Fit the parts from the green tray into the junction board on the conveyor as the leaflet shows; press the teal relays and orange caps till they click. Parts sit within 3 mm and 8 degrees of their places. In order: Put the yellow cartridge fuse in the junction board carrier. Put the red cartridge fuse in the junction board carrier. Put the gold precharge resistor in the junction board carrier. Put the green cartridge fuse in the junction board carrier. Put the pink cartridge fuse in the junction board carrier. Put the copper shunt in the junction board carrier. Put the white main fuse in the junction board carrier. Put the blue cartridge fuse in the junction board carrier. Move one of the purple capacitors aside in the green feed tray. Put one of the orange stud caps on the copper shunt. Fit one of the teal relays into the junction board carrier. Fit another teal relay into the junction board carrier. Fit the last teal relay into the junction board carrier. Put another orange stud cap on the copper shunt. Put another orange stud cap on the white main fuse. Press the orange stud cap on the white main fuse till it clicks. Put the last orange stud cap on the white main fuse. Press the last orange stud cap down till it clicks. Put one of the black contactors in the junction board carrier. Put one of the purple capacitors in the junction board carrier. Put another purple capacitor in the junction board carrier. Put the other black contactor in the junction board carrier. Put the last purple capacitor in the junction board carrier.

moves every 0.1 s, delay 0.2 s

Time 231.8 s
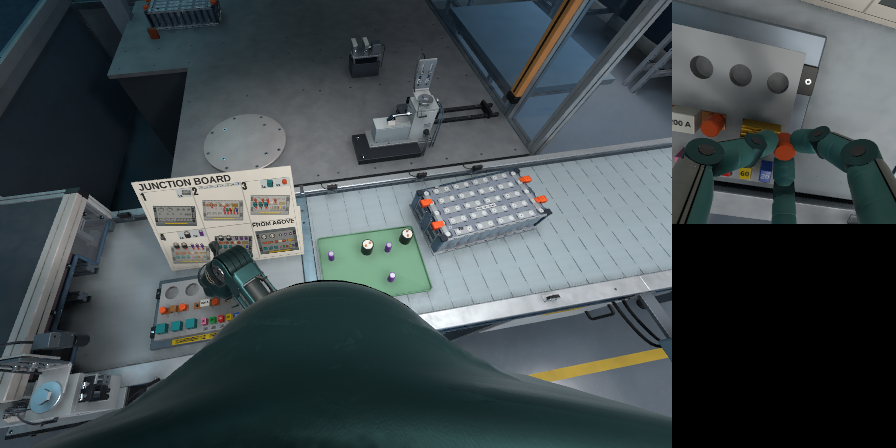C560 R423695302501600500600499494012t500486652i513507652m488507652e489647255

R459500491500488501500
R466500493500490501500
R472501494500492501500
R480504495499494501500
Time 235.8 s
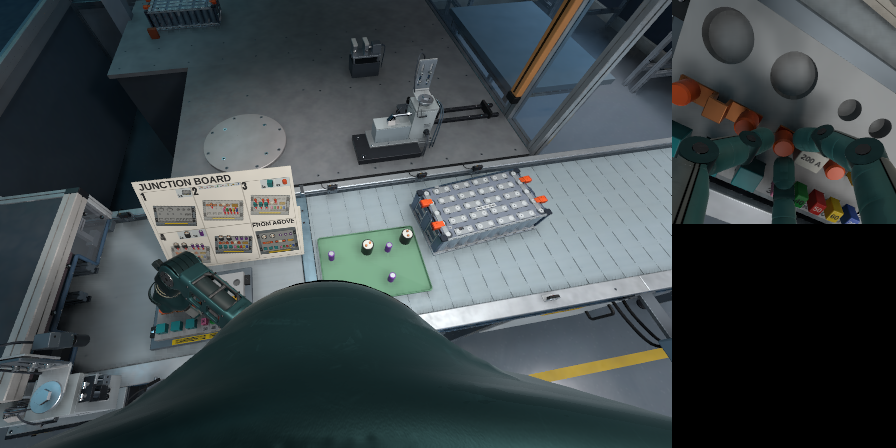C560 R402700297500600500599500517022t500480652i517510652m484509652e473642262

R500495499
Rt500499500
hold
hold
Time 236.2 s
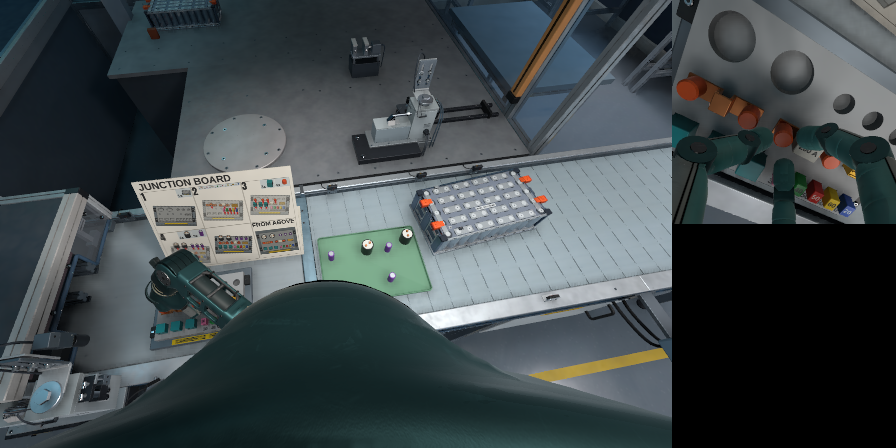C560 R402697297500600500599500516024t500480652i518511652m482510652e473642262

R500494501t500504500i497498500m504498500
R499490501501500500500
R499492501m504498500
R500497500t500504501i497498501m504497500
Rt500504501i497498501m504498500
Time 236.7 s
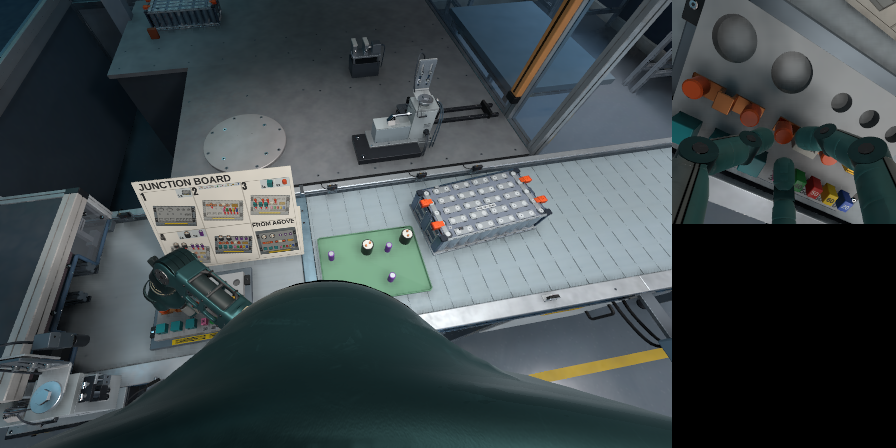C560 R402695297500600500599500516018t500483652i516509652m485509652e473642262

Rt500505500i496498500m504497500
R500502500t500506500i495497500m505497500
R500503500t500506500i495497500m505497500
R500504501t500505500i495497500m505497500
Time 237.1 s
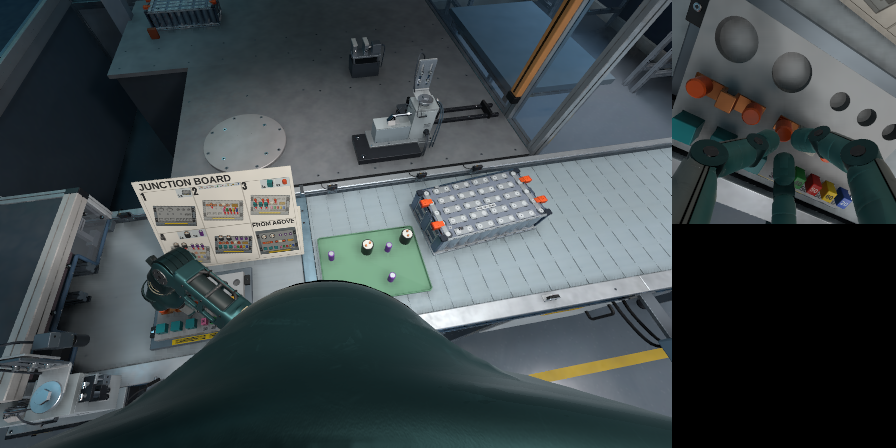C560 R402695297500600500599500516007t500489653i512507653m490506653e473642262

R500505501t500505500i495497500m505497500
R500506500t500504499i495497499m504498499
R500506500t500506497i494497497m507496496
R500506500t500506497m507496496
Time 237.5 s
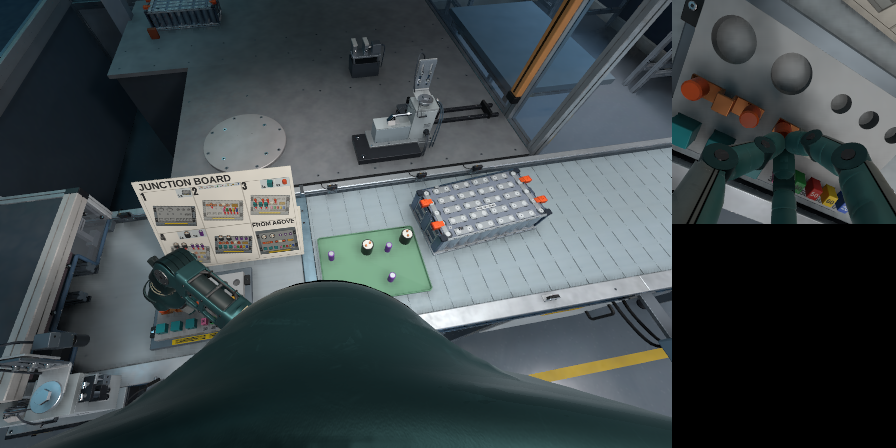C560 R402697298500600500599500516000t500492654i508505654m493504654e473642262

R500506500t500506497i494497496
R500508500
R500509501t500509496i491495495m510494495
hold
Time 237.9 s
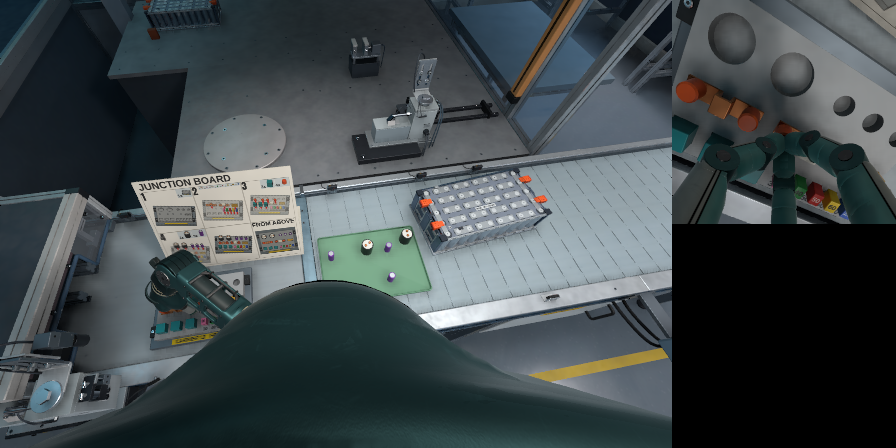C560 R401698298500600501599500516000t500493653i507504653m494504653e472642263

R499508500
R499506500
R500503500
R500502500
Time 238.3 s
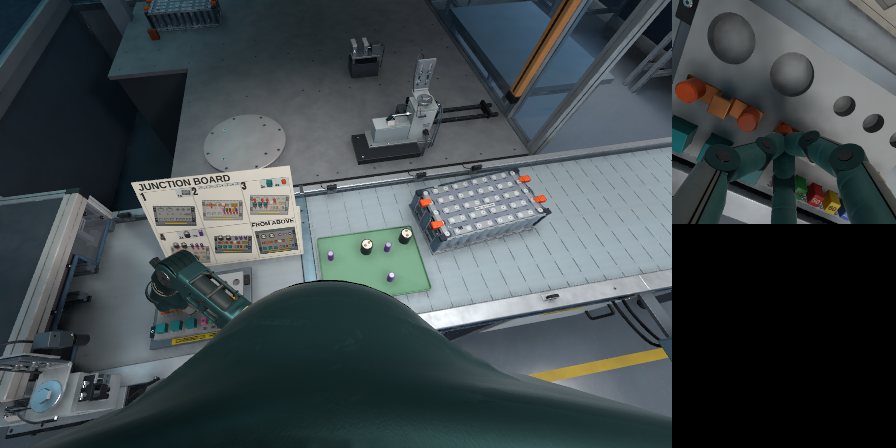C560 R401698298499600501599500516000t500493654i507504653m494504653e472642263

hold
Ri490494495m511494494
Rt500510495i489494494m512493493
hold
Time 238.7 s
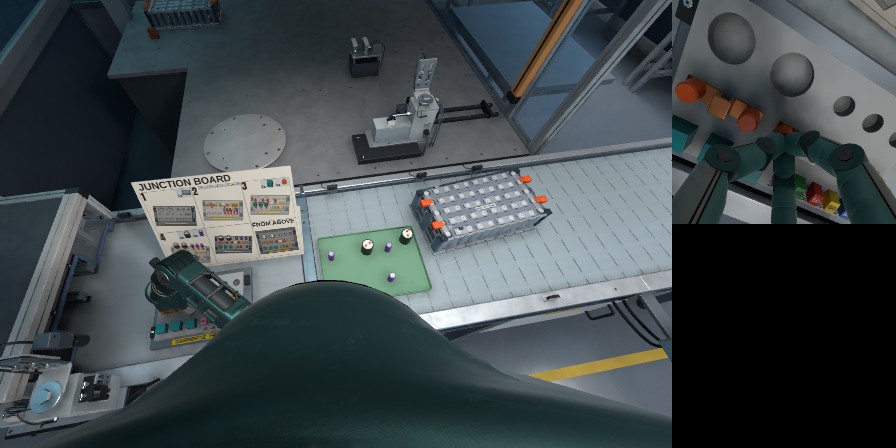C560 R402698298500600500599500516000t500493654i507504653m494504653e473642262

hold
R500501501t500503497i496498496m505497496
R500499501t500493498i505503498m495503498
Rt500488499i509505499m490506499
R500499500500499500500i509505501
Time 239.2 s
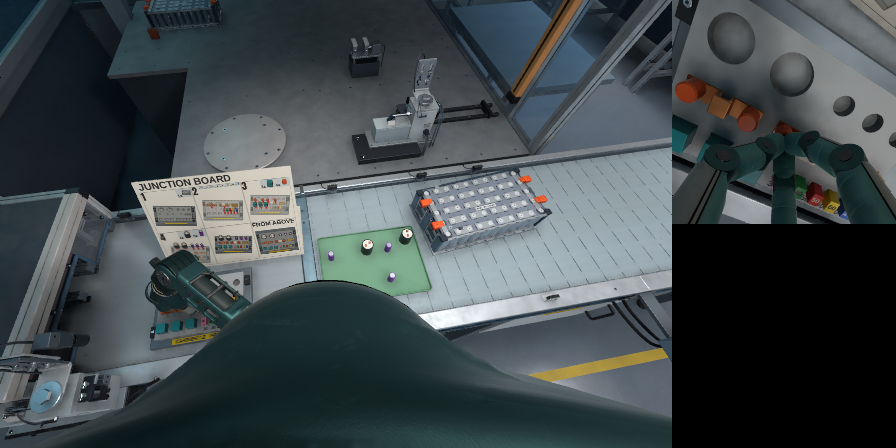C560 R402698298500600500599500516000t500492653i508504652m493504653e473642262

hold
hold
R500501500
R500502500
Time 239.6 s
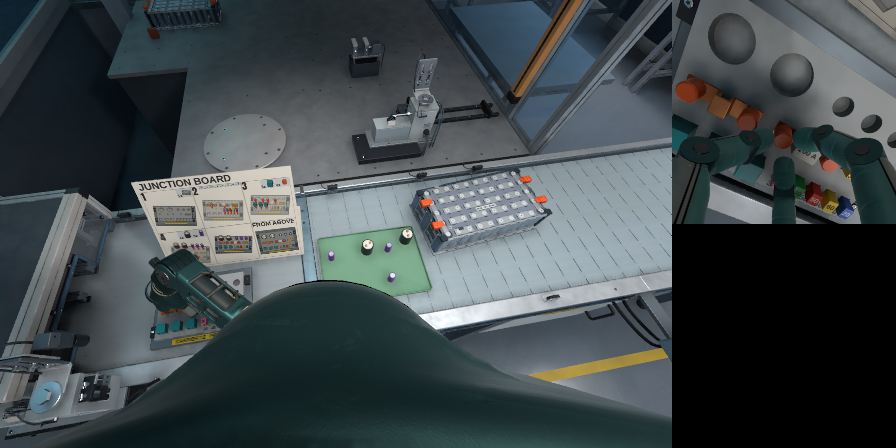C560 R402698298500600500599500517021t500481652i516509653m484509652e473642262

R500503500
R500505500500501500500
R500506500
R500507499
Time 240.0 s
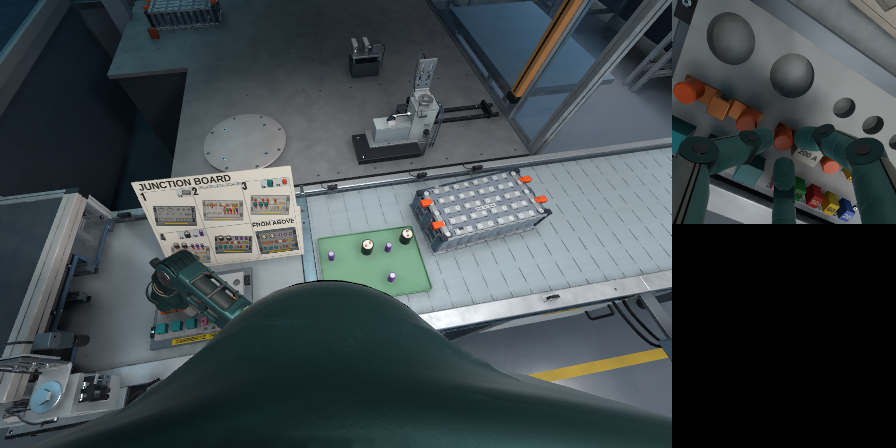C560 R402699298500600500599500516021t500481652i516509653m484509652e473642262

R500506500
R500505500
hold
hold
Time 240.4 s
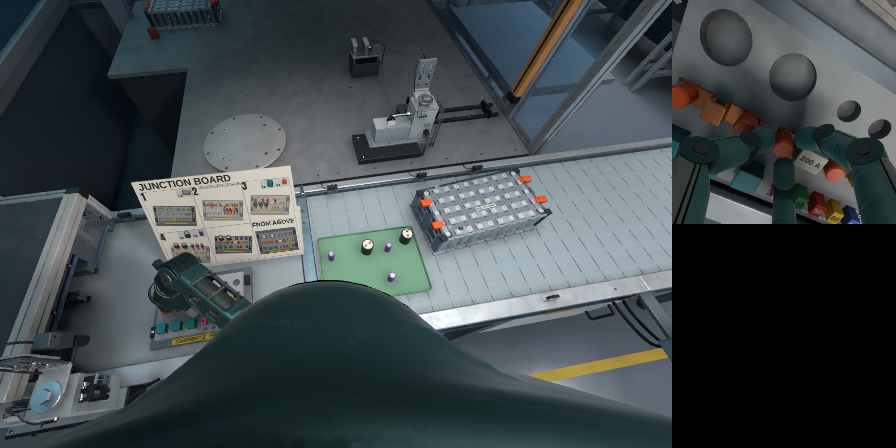C560 R402701298500600501599500516020t500482652i516509653m484509652e473642262

Rt500499501i498499500m501500500
Rt500503501i495497500m504498500
Rt500504501
Rt500499500i494497499m505497500
Ri499499499m503499499
Rt500507497i491495495m508495496
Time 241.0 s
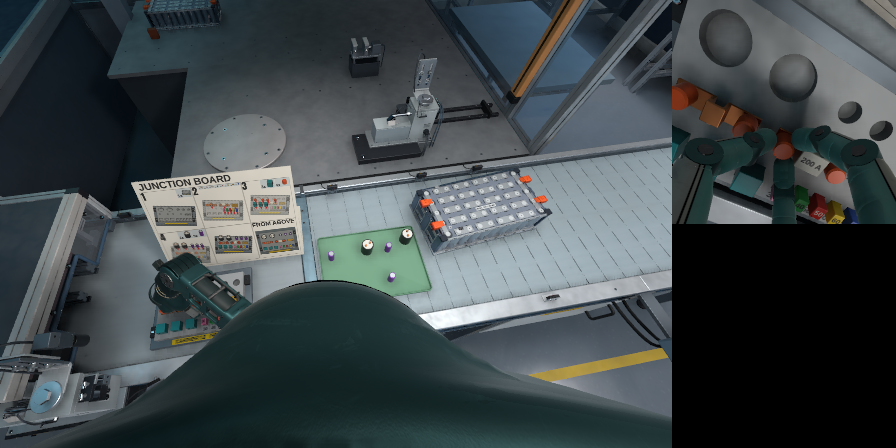C560 R402702298500600500599500516015t500484653i514508653m486508653e473642262

Rt500516493i482490488m517490489
Rt500522489i474485482m524486483
Rm524486483
Ri475485482
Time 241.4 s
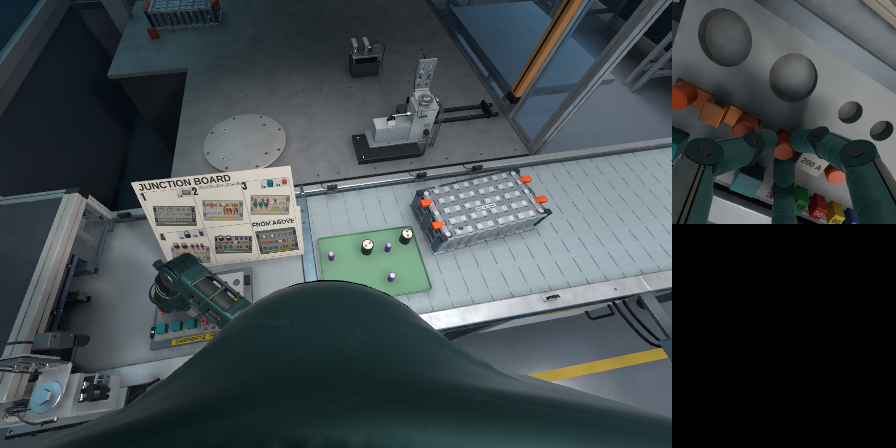C560 R402702298500600500599500516012t500486652i512507652m488507652e473642262

R501498501
R501497501i475485482
hold
hold
Rt500513493i483490489m516491490
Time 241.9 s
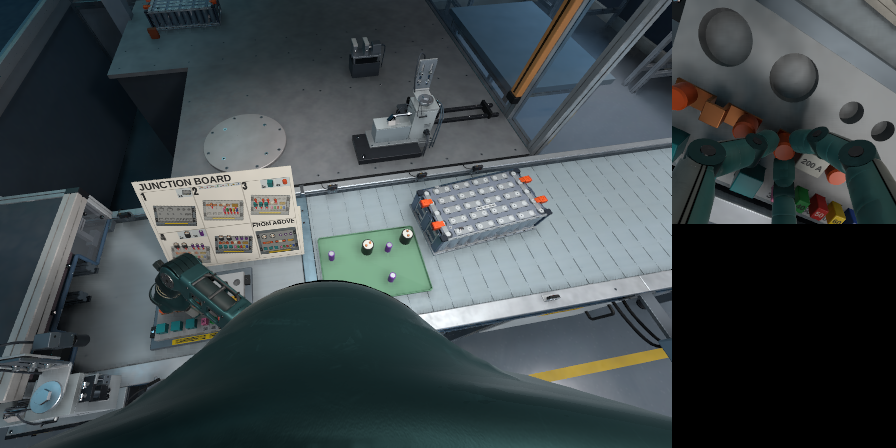C560 R402702297500600500599500516011t500486652i512507652m488507652e474642262

Rt500503499i496497498m504498498
Rt500499500i501500500m499500500
R500497500t500499500i501501500m499501500
R500498500500499500500t500499499i501501499m499501499
Rt500498499i502501499m499501499
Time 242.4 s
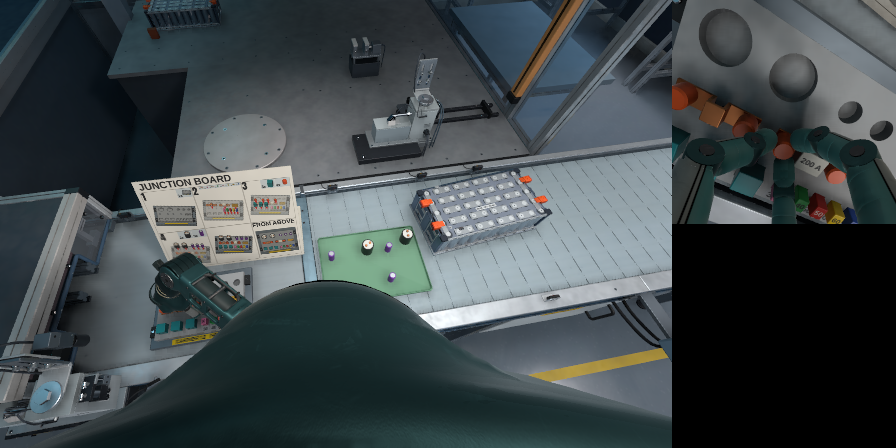C560 R402701298500600500599500516016t500484653i514508653m486508652e473642262

R501499500t500496499i503502499m497502499
R501498500
R500495500m497502500
R500491500500501500500t500498501
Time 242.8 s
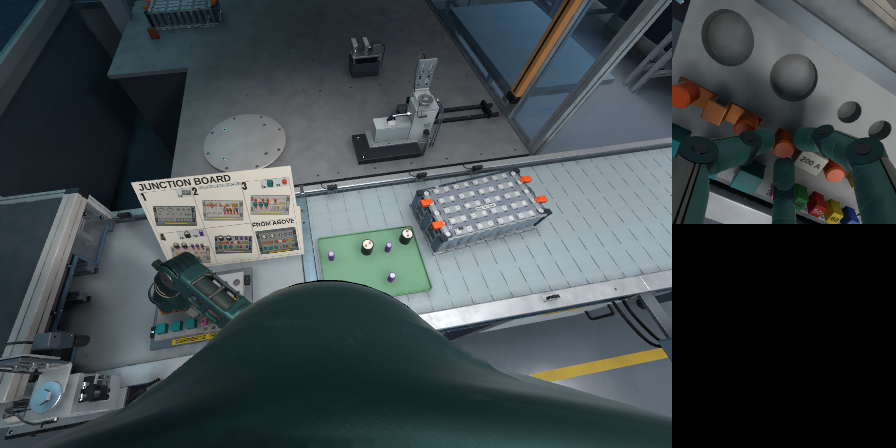C560 R402701298500600500599500517022t500481651i516510652m483510651e473642262

R500488499t500500501i501500501m500500501
R500487499
R500492500
R500497500
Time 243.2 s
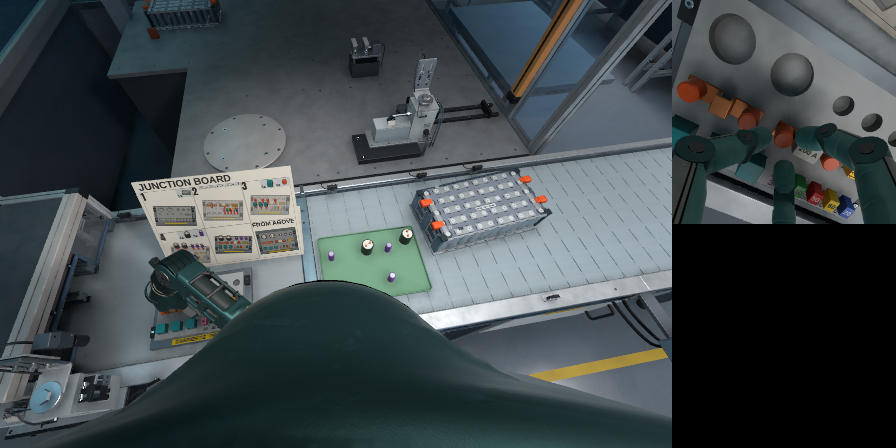C560 R402696297500600500599500516025t500480652i518510652m482510652e473642262

Rt500499500
Rm499500500
R501500501t500497500i502501500m498501500
R507500505500503500500t500492500i507504500m493504500
R515501510500506499500t500491500i508505500m491505500
R523501514499508499500m493504500
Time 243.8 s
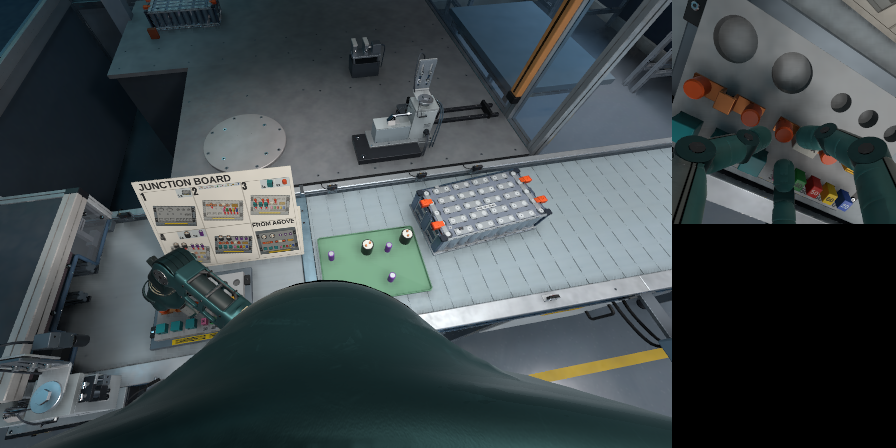C560 R402695298500600500599500516027t500478652i519511653m481511652e474642262

R529501517499511500500
R535501520500513500500
R539502523500515499500
R545502525500518499500
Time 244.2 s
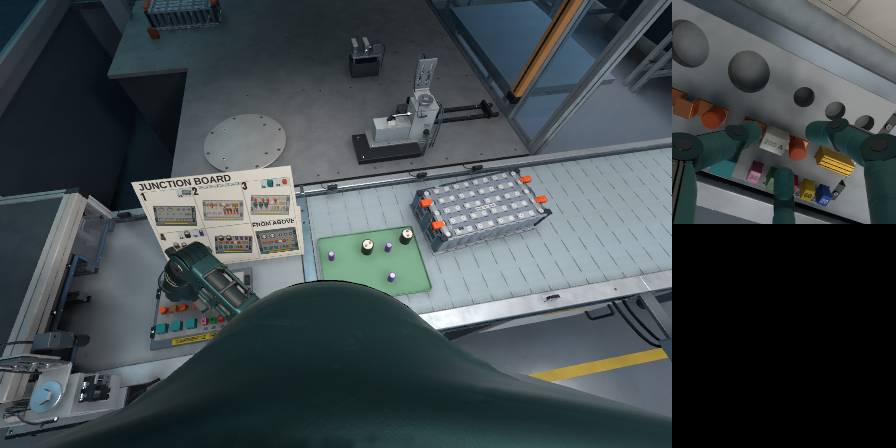C560 R415696305500600500600500499044t500470652i526515653m474515652e481644261

R551501527500520500500
R554500527500521500500
R555500527500521499500
R555500526501521499500
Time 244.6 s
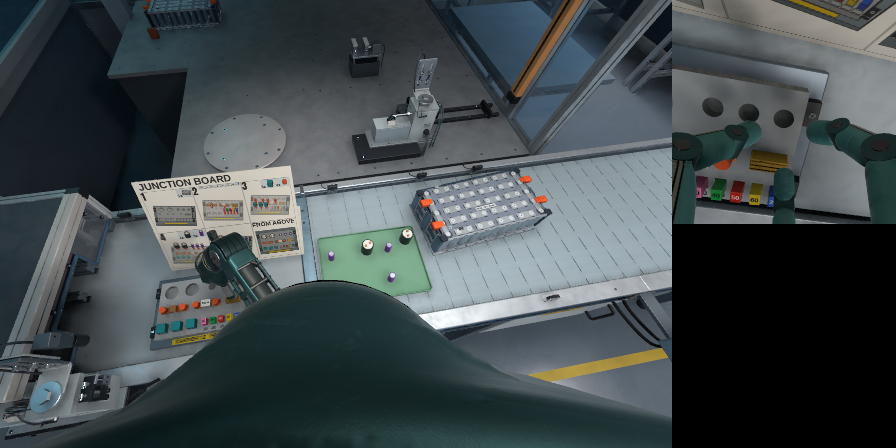C560 R433696315500600499597500474044t500470652i526515653m474515652e490646258

R556500525501521499500
R557500525500521498500
R557500523500522498500
R556499522501522499500
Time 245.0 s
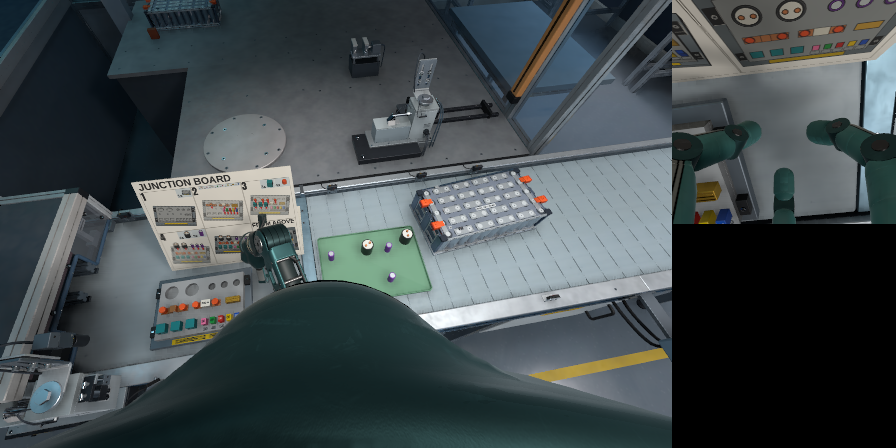C560 R458696327500600499584500445044t500470652i526515653m474515652e496647256

R557499522501521499500
R558499521500521499500
R558499520500521499500
R558499519500520499500
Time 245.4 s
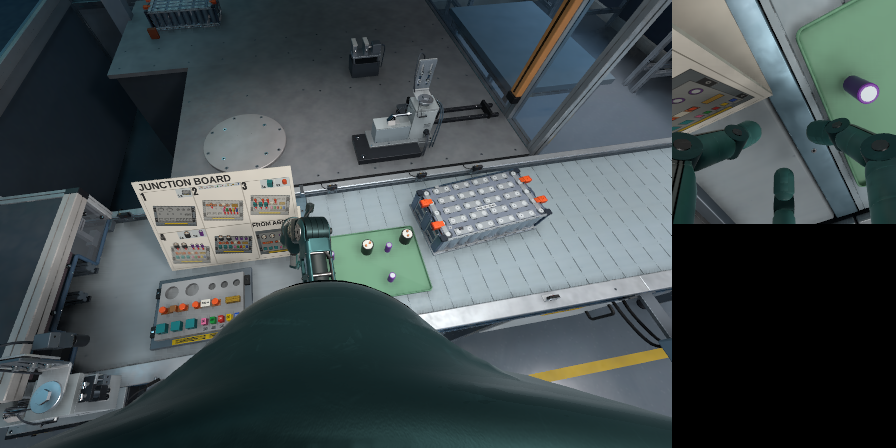C560 R486696337500600499558499419044t500470652i526515653m474515652e499647258

R559498519501520499500
R559498517501520498500
R559497516500520499500
R558497515500520499500
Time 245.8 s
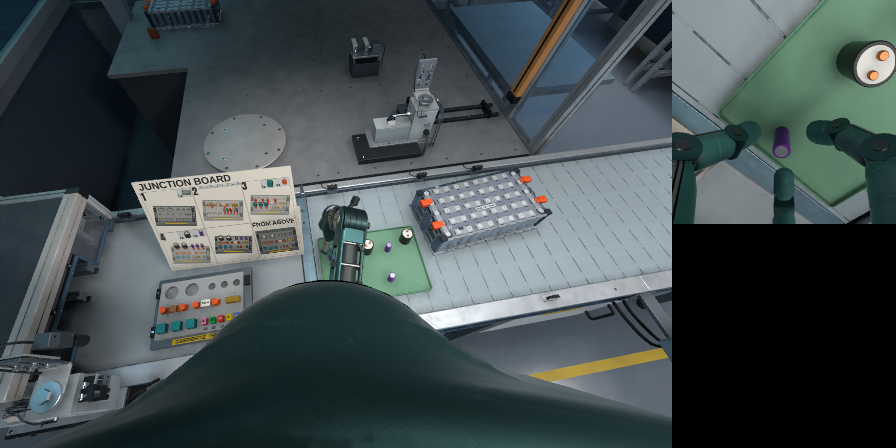C560 R508695344500600499534499406044t500470652i526515653m474515652e504646264

R557497514500519499500
R553498512500517499500
R548497510501515499500
R542497508501513499500
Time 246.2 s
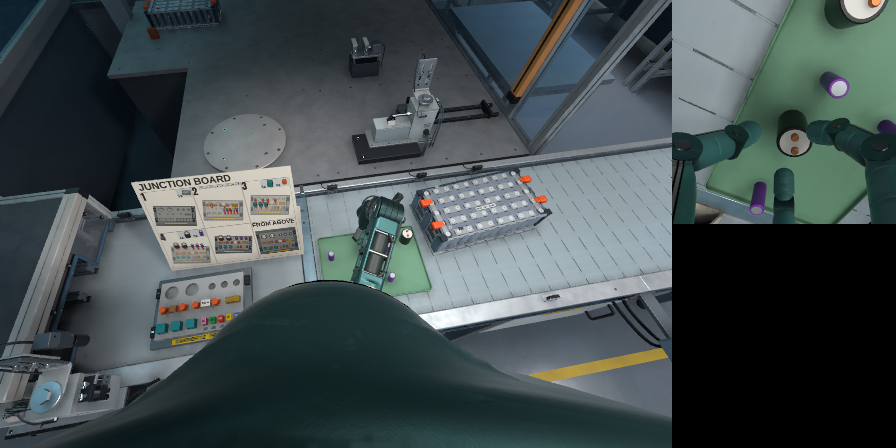C560 R533694350499600499506499400044t500470652i526515653m474515652e512642272

R537498506500512499500
R531498505500510499500
R525499504501508499500
R519500503501506499500
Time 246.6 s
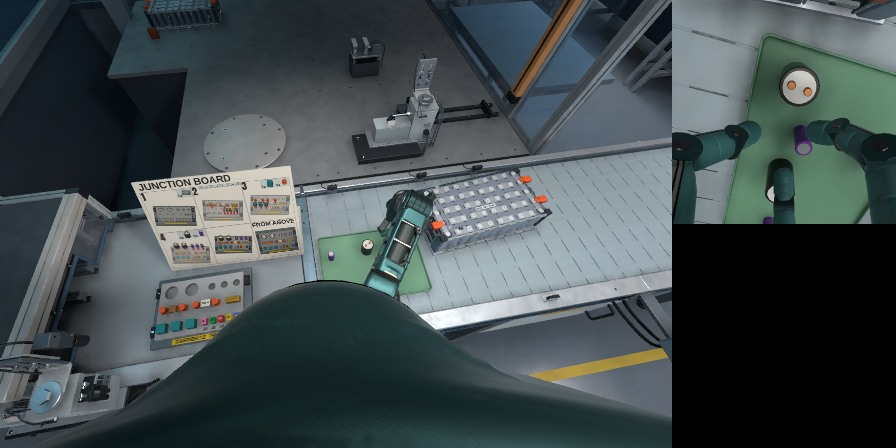C560 R551693353500600499486499401044t500470652i526515653m474515652e519639278

R514501501500504500500
R508501501500502500500
hold
hold
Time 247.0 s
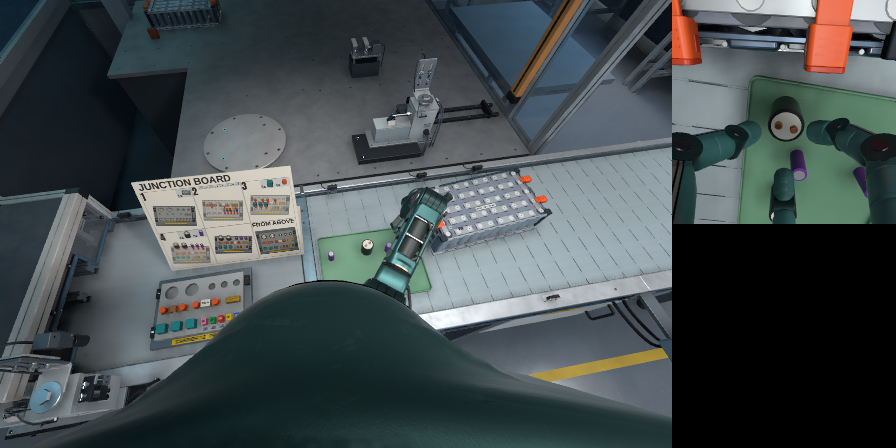C560 R559693354500600500478500402044t500470652i526515653m474515652e522637280

hold
hold
hold
R499500500
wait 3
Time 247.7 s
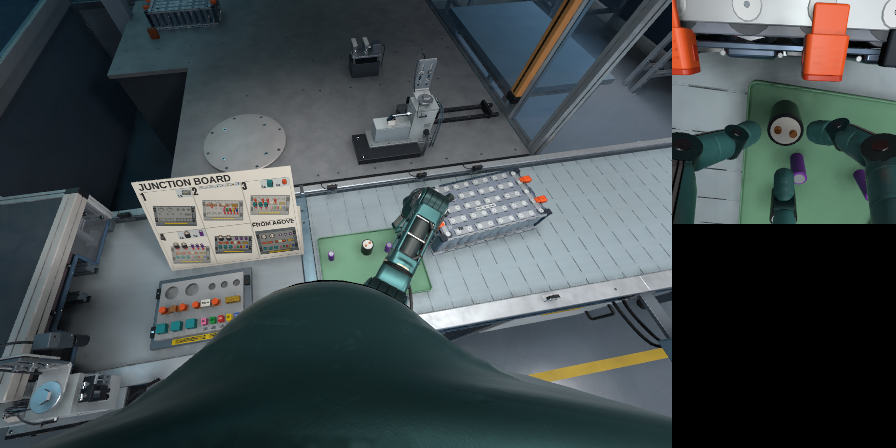C560 R559694354500600500478500402044t500470652i526515653m474515652e521637280

R500508500500501500500
R500516499
R500520499
R500520499
R500516500
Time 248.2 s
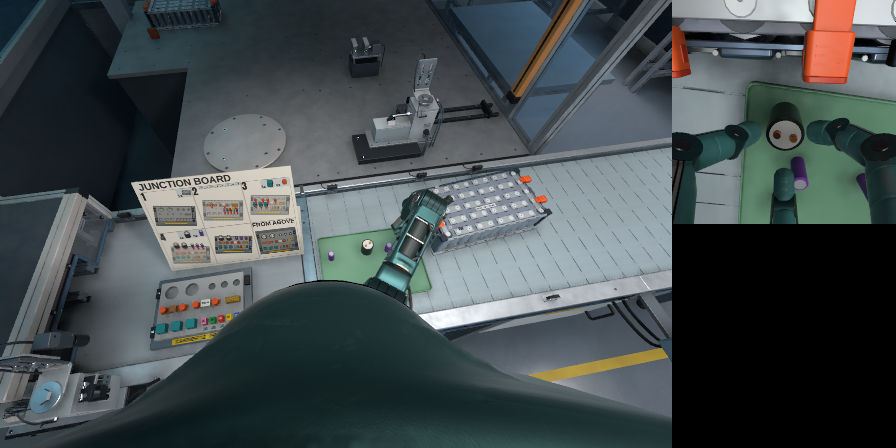C560 R559699354500600500477500403044t500470652i526515653m474515652e521637280

R500512500
R500506500
hold
hold
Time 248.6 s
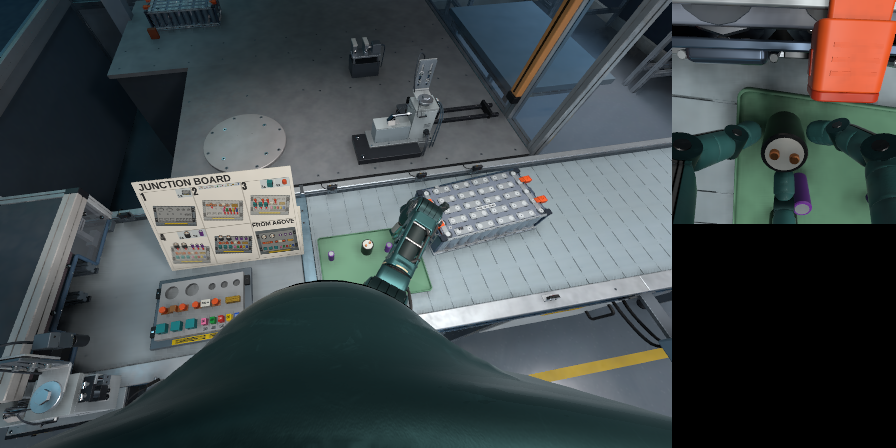C560 R559705354500600500477500403044t500470652i526515653m474515652e522637280

Rt500503500i497498500m502499500
Rt500505500i495497500m504498500
Rt500505500
Rt500505500i495497500m504498500
Rt500501500i499500499m504498500
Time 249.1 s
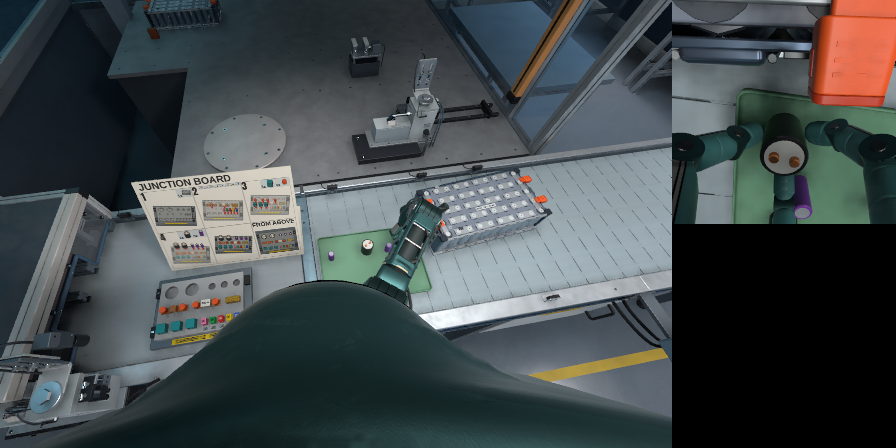C560 R559705354500600500477500403038t500473652i523513653m476514652e522637280

Rm504498500
R499500501t500504499i494497498m503498499
Rt500509497i488493496m508495496
R500499500t500511496i485491494m511494495
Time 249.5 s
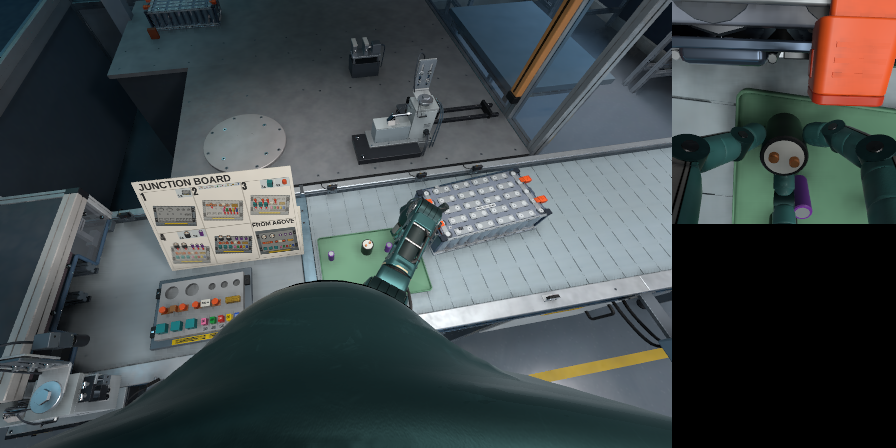C560 R559705354500600500477500403034t500475653i523513653m479512653e522637280

R500492500m511494495
R500483500
R500473500t500511496m511493495
R498469499
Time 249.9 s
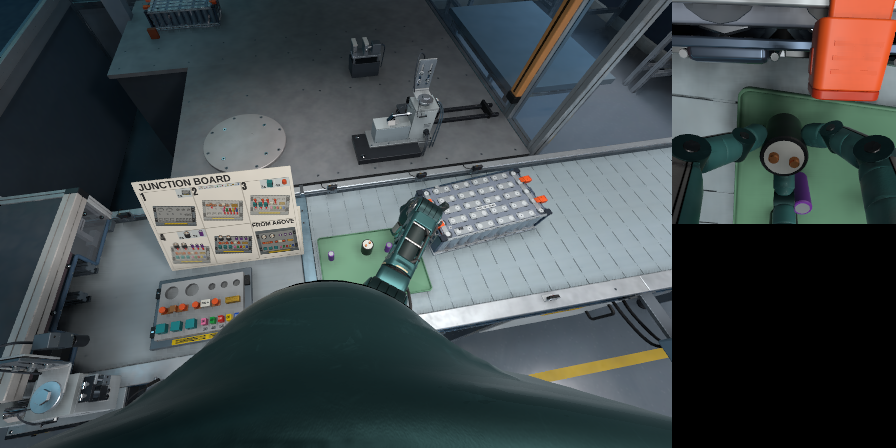C560 R559700354500600500477500403033t500475653i522513653m479512652e521637280

R487470499500497500500t500512495i484490493m513493494
R473476498499492500500t500513495i483489492m515492493
R457485497499488500500t500514494i482489491m515491492
R446494496499485500500i482489491
